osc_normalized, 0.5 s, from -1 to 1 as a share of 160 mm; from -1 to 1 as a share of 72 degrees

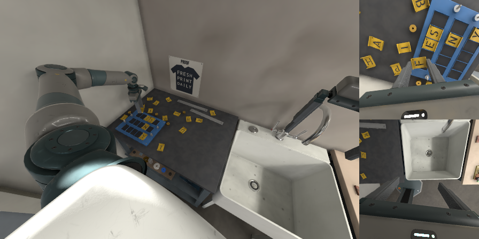R 504 -138 416, 0 0 -100, 0 -100 0, 128. L 453 711 70, 0 -1 -100, -80 -60 0, 48. Base. Head 39 48. Camera 116 52 708, 52 42 -75, 63 -78 0

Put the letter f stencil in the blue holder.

[0.000, 0.000, 0.000, 0.000, 0.000, 0.000, -1.00, -0.086, 0.065, -0.144, 0.004, -0.004, -0.268, 0.31, 0.000, 0.000, 0.000, 0.000, 0.000]
